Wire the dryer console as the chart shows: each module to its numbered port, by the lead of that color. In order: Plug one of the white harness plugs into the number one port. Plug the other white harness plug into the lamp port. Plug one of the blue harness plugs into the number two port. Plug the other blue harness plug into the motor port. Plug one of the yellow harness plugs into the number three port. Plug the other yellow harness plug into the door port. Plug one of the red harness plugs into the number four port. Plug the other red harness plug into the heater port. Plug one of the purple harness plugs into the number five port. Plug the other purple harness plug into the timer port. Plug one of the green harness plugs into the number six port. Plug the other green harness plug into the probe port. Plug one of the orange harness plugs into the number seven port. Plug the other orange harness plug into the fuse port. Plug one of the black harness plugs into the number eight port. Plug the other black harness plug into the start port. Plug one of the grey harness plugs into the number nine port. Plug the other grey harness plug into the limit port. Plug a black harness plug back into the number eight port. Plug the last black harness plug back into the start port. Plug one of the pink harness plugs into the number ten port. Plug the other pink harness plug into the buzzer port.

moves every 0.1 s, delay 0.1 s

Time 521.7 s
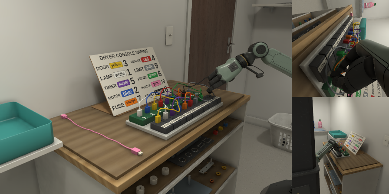C518 R577576521447570548435502424003t522541649i523571650m508554576r487552567e704560502

R500503500500501500500
R500504500
R500505500498502501500
R500504500497502503500
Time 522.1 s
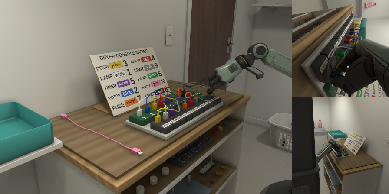C518 R577578521447570548434502425003t522541649i523571650m508554576r487552567e704560502

R501503500
hold
hold
R500503499500501499500
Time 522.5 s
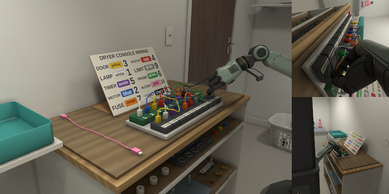C518 R577578522446570548433499426003t521541648i523571650m508554576r487552567e706561502

R500504499
R500505499499501500500
R500506500499501501500
R500508500498502501500
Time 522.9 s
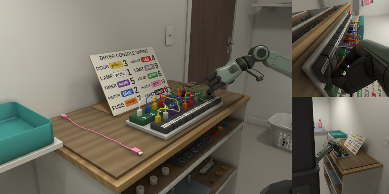C518 R577579521447570548432498427003t521541648i523571650m508554576r487552567e706561502

R501508500498502501500t503534486i505466484
hold
R500506500499500500500
hold
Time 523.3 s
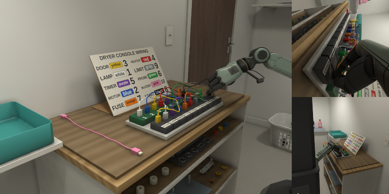C518 R577580521446570548430495429002t517541648i521571650m508554576r487552567e707561502

hold
hold
R502507501499501503500
R503509501499501507500
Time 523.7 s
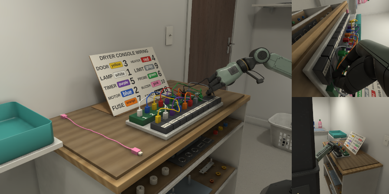C518 R577580521446570547430494429002t516542648i521571650m508554576r487552567e708561502

R504510501499500507500
R503511502498500505500
R502513503498500503500
R501514503498500501500
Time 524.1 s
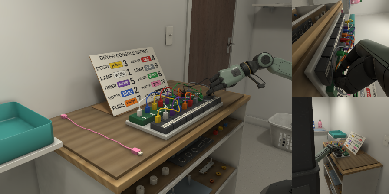C518 R578580521439565546431485430001t514542648i521572650m508554576r487552567e713561500

R501516502498500500500
R501517502498500500500
hold
hold
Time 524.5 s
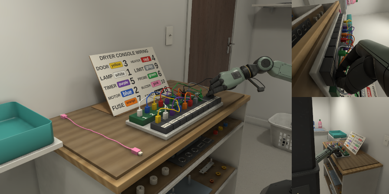C518 R578583521437564544431480430000t512543647i521572651m508554576r487552567e715562500

R500508502500500499500
hold
hold
R500502501t511531488
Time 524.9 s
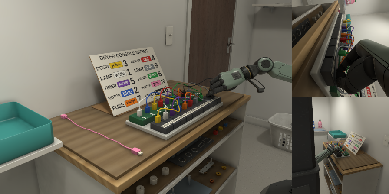C518 R578583521436564544431479430000t512544647i521572651m508554576r487552567e716562500

R500497501t510522492i505474489m500500502r500498503
R500497501t508506498i501491496m500497505r500497508
Rt506494501i497504499m500499508r500499508
Rt503492501i494506499m500500507r500498508
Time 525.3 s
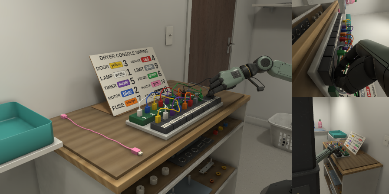C518 R577582522437564544431480430001t517542648i527572651m508553578r487550571e715562500

Rt504492501i497505500m500500508r500499506
R502498499t503494501i498503500m500500503
R504497497500499500500t502496501i499500500m500500503r500500501
R507494495500499501500i500499500m500501502
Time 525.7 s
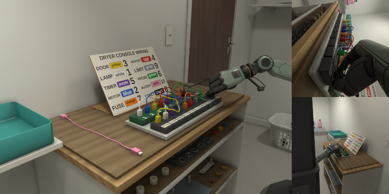C518 R578582521437564544431480430012t520534649i520578650m508552587r487548580e715562500

R511491493500499502500
R515487490499499502500
R518484488498499502500t500501500
R520478487496498501500
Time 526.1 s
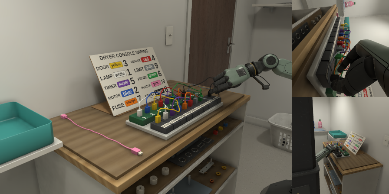C518 R583578518435563542433478429013t520533649i520577650m508553589r487548580e720562499

R521473486493498499500
R520469484491498497500t499501500
R516468482489497495500
R504470480489496493500
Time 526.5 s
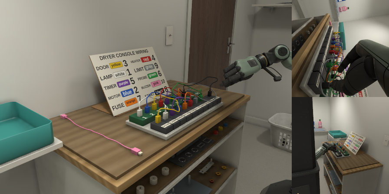C518 R592567511435567534435472430012t520534649i520577650m508553589r487548580e726562498

R491473478489495492500
R478478476489494490500
R469482475490493488500
R465485475491493487500
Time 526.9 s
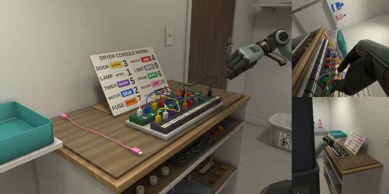C518 R590556501441579518436468430011t519535649i520577650m508553589r487548580e712561501

R466486476492494486500
R467487477493494485500
R468487478494495484500
R469488479495496483500
